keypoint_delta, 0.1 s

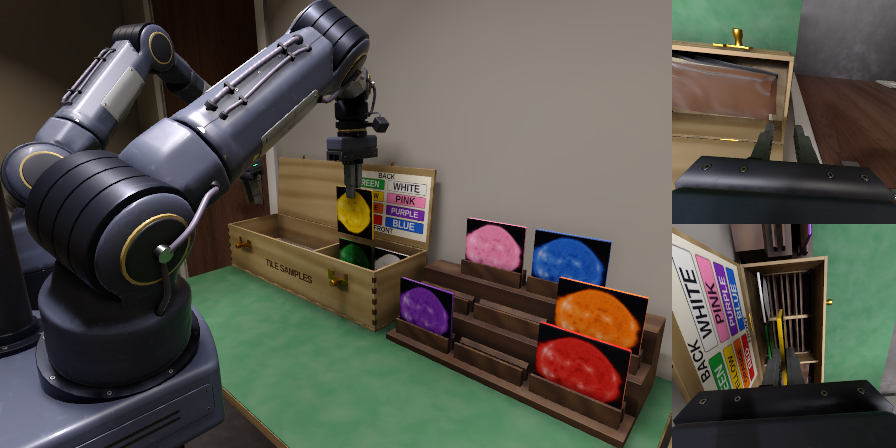R 33 162 887, 0 100 0, -73 0 -69, 6. L -247 225 1172, 15 98 15, -69 0 73, 28. Base. Camera 412, -1 25 97, 100 3 0

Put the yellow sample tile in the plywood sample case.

R483503524497500499504500505 L500500500500500500500500500 B500500500
